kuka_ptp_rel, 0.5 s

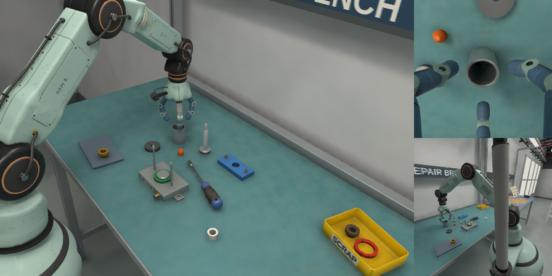R joints -15 35 83 -2 54 -41, 540 150 948, 0 0 -100, 53 85 0, 66, tips 0 -41 146, 36 21 147, -35 21 146. Torso joints 278. Base. Camera -123 -710 1591, 57 61 -55, 74 -67 3

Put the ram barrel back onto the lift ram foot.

PTP_REL {A1 0.14, A2 0.98, A3 0.07, A4 0.00, A5 -1.04, A6 -0.10}
GRIP(62.3)
SET_thumb({thumb_x 0.0, thumb_y 0.7, thumb_z 1.0})
SET_index({index_x -1.4, index_y -0.4, index_z 0.0})
SET_middle({middle_x -0.2, middle_y -1.1, middle_z 0.0})
